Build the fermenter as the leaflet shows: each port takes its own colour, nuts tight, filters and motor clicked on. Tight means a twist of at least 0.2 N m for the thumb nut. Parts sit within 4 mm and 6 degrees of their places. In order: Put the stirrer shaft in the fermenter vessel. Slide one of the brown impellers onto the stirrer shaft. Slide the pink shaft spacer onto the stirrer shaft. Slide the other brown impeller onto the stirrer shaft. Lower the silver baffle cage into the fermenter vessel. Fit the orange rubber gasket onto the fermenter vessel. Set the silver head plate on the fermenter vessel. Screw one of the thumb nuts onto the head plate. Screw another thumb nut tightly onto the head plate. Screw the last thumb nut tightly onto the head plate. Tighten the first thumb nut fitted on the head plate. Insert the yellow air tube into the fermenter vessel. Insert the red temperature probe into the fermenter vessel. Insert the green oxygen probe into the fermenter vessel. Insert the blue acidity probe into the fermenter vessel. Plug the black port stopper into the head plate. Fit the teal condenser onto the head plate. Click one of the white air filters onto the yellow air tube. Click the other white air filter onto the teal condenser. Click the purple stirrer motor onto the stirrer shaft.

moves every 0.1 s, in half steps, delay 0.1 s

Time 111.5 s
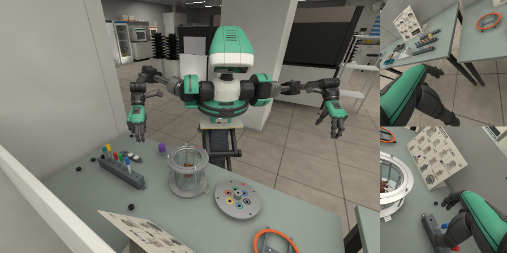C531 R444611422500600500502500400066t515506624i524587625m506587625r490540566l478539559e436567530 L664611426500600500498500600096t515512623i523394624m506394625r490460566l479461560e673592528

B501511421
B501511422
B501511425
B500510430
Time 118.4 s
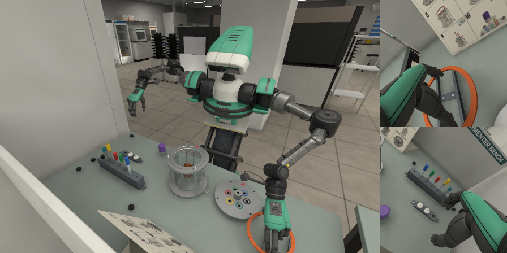C531 R425611480500600500455500411066t515506624i524587625m506587625r490540566l478539559e468566579 L567656334511599496529501596096t510516621i521397625m504397627r490460566l479461560e639587404

L430420571
L430420569
L430420571
L428422573e454464484
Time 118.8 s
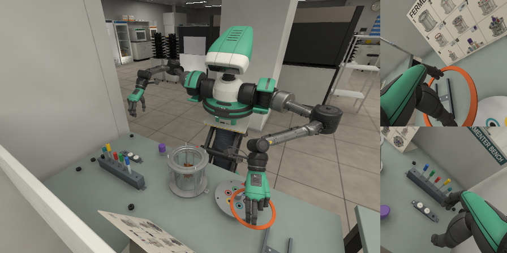C531 R425611480500600500455500411066t515506624i524587625m506587625r490540566l478539559e469567579 L553639348511599496529501596096t510516621i521397625m504397627r490460566l479461560e635582402

L426426575
L423430577
L423434579
L423438579
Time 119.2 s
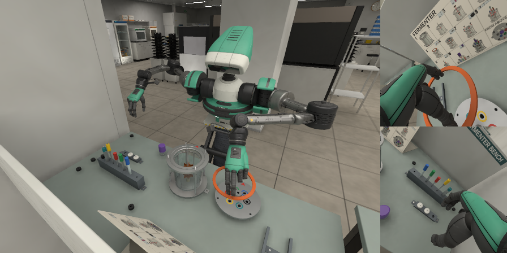C531 R425611480500600500455500411066t515506624i524587625m506587625r490540566l478539559e469566579 L537623364511599496529501596096t510516621i521397625m504397627r490460566l479461560e625575399

L421446582500500498500e416466493
L420454586e407462500
L418464588e404468506
L418474588e404474512
